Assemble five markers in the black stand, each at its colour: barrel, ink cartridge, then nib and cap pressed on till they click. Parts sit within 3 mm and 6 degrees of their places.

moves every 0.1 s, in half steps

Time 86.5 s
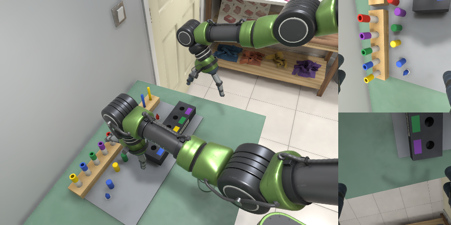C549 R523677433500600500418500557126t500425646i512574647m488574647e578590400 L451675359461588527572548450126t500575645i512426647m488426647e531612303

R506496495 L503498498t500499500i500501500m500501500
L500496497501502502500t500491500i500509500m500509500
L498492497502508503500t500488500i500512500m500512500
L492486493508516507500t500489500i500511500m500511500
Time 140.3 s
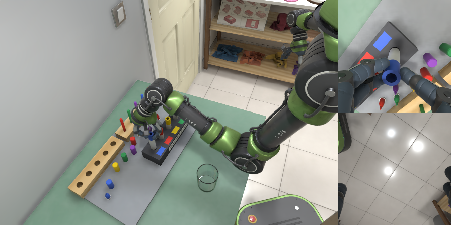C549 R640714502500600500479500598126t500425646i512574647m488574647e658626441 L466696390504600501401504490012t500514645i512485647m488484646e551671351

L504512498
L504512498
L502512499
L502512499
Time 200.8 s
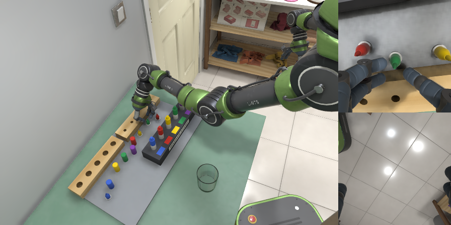C549 R640714502500600500479500598126t500425646i512574647m488574647e658626441 L456721432502600503430503429021t500520645i512482646m488481646e528651382

L504548498
L504536498t500496500i500503500m500504500
L503522496i500504500
L503510496t500495500m500505500
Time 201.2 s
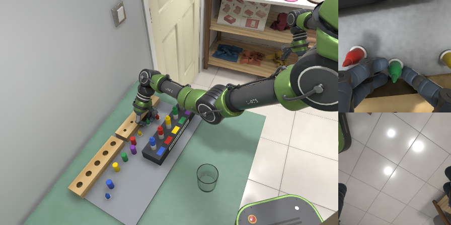C549 R640714502500600500479500598126t500425646i512574647m488574647e658626441 L456727432502600503430503429016t500517645i512484646m488484646e527650384

L501504497t500495500i500504500m500505500
Lt500495500i500504500m500505500
Lt500501500i500499500m500505500
L504496498m500505500
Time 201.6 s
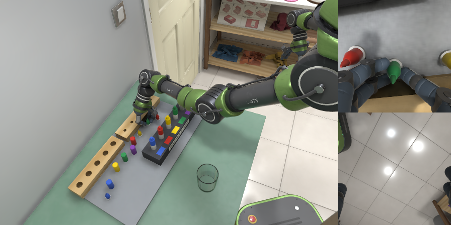C549 R641714502500600500479500598126t500425646i512574647m488574647e658626441 L456728432502600503430503429011t500515646i512485647m488489647e526649384

L504486498m500505500
L504472498m500505500
L508446498500502500500t500499500m500501500
L517422498499508498500t500495498i500503499m500502498
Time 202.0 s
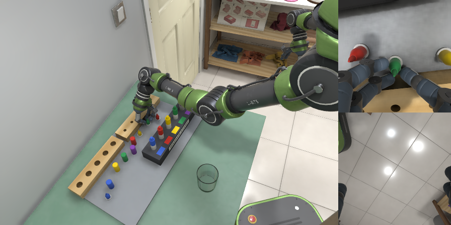C549 R640714502500600500479500598126t500425646i512574647m488574647e658626441 L456723432502600503430503429010t500516645i512484646m488494647e527651383

L532400497498518496500t500497500i500503500m500502500
L550388497499528494500t500496500i500504500
L570390497499534494500t500497501i500503501
L587396495498536492500t500496500i500504500
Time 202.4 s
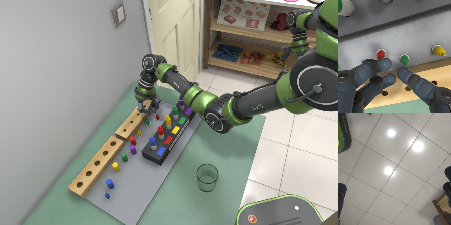C549 R640714502500600500479500598126t500425646i512574647m488574647e658626441 L464706432505600502420505440002t500511645i512488647m488495647e533656379

L602410494498540492500t500496500i500505500
L611424494498542492500t500495500i500505500
L606446494500540491500i500505500
L593466494498536492500t500499500i500502500
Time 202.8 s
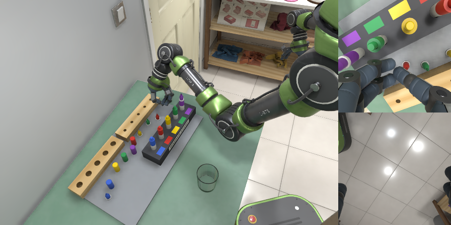C549 R641714502500600500479500598126t500425646i512574647m488574647e658626441 L481694432509600500409508459000t500506645i512493647m488495647e542662375

L572484496499528494500t500497499i500503499m500503499
L552496497500518496500t500494497i500505498m500506498
L532500497501510497500t500491496i500506497m500508497
Lt500495498i500503499m500505498
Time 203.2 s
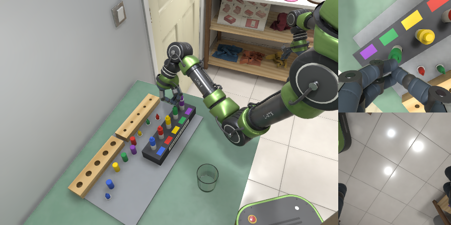C549 R641714502500600500479500598126t500425646i512574647m488574647e658626441 L489693431511599498406510469000t500504644i512496646m488497646e547665372

Lt500499500i500499500m500502499
Li500499500
Li500501500
Li500501500m500502499
L499496498500498500500t500500499i500499500m500500499
L495490498500496500500t500506500i500494500m500494500
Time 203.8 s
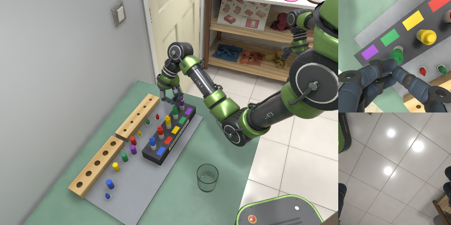C549 R641714502500600500479500598126t500425646i512574647m488574647e658626441 L489693431511599498406510469000t500505645i512494646m488496646e547665371

L481492498499488503500t500513500i500488500m500488500
L464498500500478504500t500514501i500487501m500487500
L440516501501468506500m500489501
L416536501502460508500
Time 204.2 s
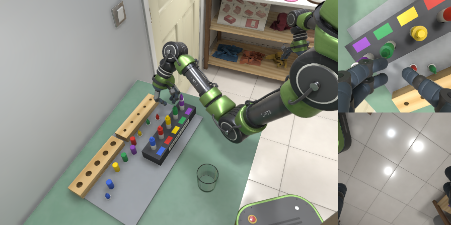C549 R641714502500600500479500598126t500425646i512574647m488574647e658626441 L482694432509600500410508457019t500519646i512482647m488483647e545663373

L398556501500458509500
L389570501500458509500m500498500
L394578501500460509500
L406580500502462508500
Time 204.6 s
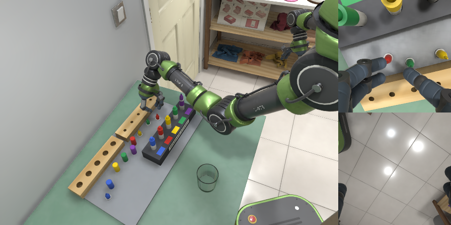C549 R640714502500600500479500598126t500425646i512574647m488574647e658626441 L465706433505600501422505438022t500520646i512481647m488481647e535657378

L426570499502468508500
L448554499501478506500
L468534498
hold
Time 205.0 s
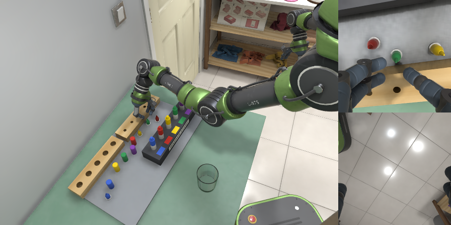C549 R640714502500600500479500598126t500425646i512574647m488574647e658626441 L456715433503600502430503429022t500520646i512481647m488481647e528651382

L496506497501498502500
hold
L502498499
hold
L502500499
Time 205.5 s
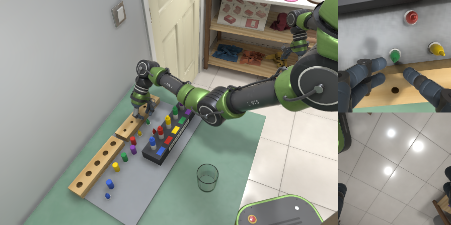C549 R640714502500600500479500598126t500425646i512574647m488574647e658626441 L455715433502600502431503428022t500520646i512481647m488481647e528651383

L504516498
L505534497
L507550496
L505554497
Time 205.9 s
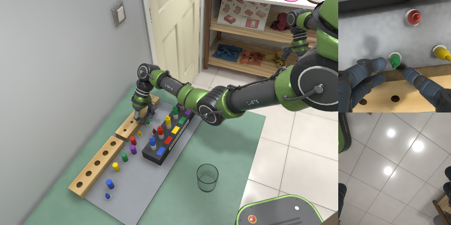C549 R640714502500600500479500598126t500425646i512574647m488574647e658626441 L456721432502600502431503428022t500520646i512481647m488481647e527651383

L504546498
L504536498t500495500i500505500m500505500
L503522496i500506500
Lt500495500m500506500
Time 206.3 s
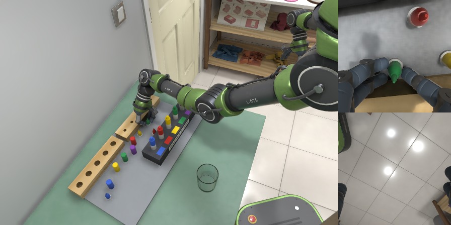C549 R640714502500600500479500598126t500425646i512574647m488574647e658626441 L456727432502600502431503428014t500516646i512485647m488484647e526649384

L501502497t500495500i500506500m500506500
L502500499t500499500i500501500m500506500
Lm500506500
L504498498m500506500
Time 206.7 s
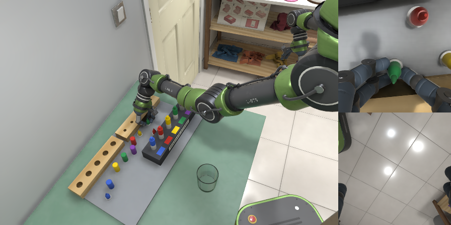C549 R641714502500600500479500598126t500425646i512574647m488574647e658626441 L456728432502600502431503428010t500515646i512485647m488491647e526649384

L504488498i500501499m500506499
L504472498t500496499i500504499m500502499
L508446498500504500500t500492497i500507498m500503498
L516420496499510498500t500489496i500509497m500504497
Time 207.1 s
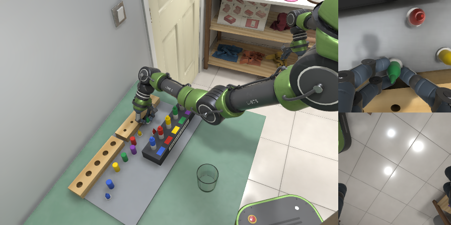C549 R640714502500600500479500598126t500425646i512574647m488574647e658626441 L456723433502600502430503429006t500513645i512485647m488495646e527650383

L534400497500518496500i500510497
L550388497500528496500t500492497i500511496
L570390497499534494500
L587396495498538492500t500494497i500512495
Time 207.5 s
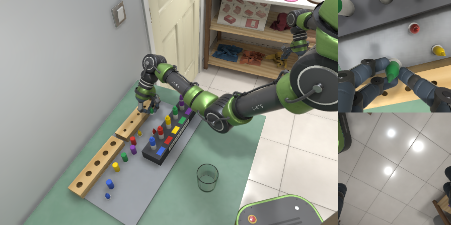C549 R640714502500600500479500598126t500425646i512574647m488574647e658626441 L464706432505600501420505440003t500512645i512485648m488498644e533656379

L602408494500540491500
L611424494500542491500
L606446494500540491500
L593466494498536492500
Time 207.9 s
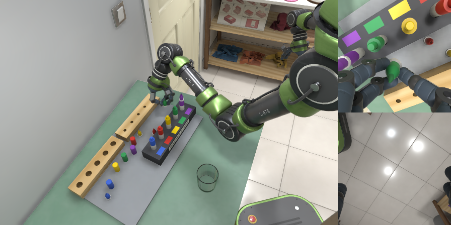C549 R641714502500600500479500598126t500425646i512574647m488574647e658626441 L481694432509600500409508459003t500512644i512485647m488498644e542662374

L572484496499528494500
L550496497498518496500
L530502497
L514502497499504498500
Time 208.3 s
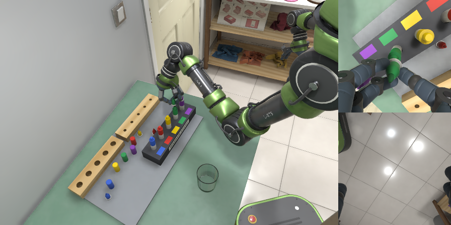C549 R641714502500600500479500598126t500425646i512574647m488574647e658626441 L489693431511599498405510469003t500512644i512485647m488498644e547665372

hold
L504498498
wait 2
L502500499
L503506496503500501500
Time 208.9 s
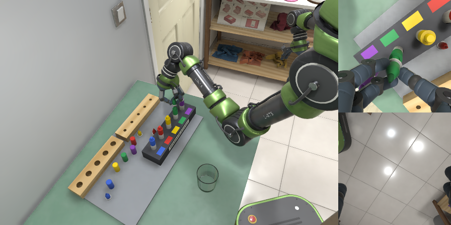C549 R641714502500600500479500598126t500425646i512574647m488574647e658626441 L489694431511599498405510469003t500512644i512485647m488498644e547665372

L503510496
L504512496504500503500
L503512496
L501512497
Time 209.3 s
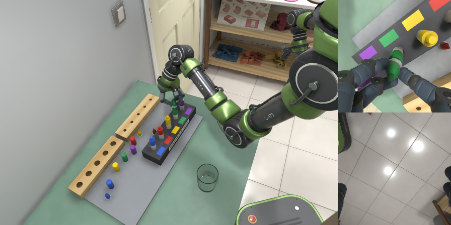C549 R641714502500600500479500598126t500425646i512574647m488574647e658626441 L489696431510599499405510469003t500512644i512485647m488498644e548666370

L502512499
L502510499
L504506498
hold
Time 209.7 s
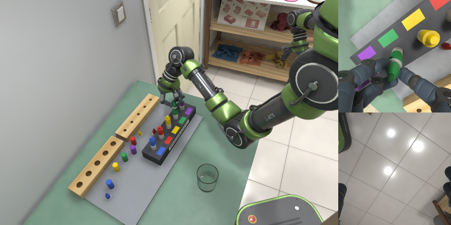C549 R640714502500600500479500598126t500425646i512574647m488574647e658626441 L489698431510599499405510469003t500512644i512485647m488498644e549666370

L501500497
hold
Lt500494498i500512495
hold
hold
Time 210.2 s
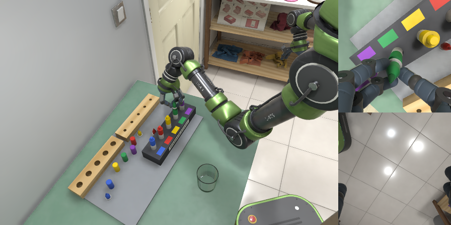C549 R641714502500600500479500598126t500425646i512574647m488574647e658626441 L489698431510599499405510469003t500512645i512486647m488498644e549666370

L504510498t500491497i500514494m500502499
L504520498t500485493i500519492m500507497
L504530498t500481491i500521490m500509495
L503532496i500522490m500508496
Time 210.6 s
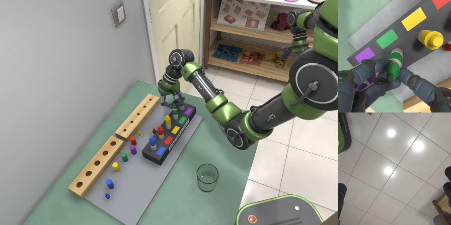C549 R641714502500600500479500598126t500425646i512574647m488574647e658626441 L489701431510599500405509469000t500510644i512485647m488503641e549666369

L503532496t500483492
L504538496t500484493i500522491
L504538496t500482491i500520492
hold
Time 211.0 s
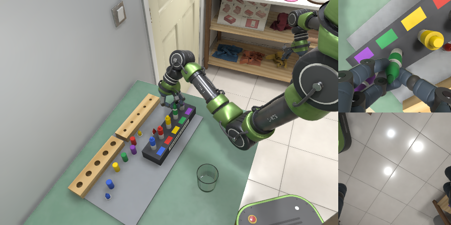C549 R641713501500600500479500598126t500425646i512574647m488574647e658626441 L489701431509600500405509469000t500509643i512485646m488503641e549666369

hold
hold
hold
L505518497t500484493i500518494m500504498
L504504498t500491496i500514496m500498500
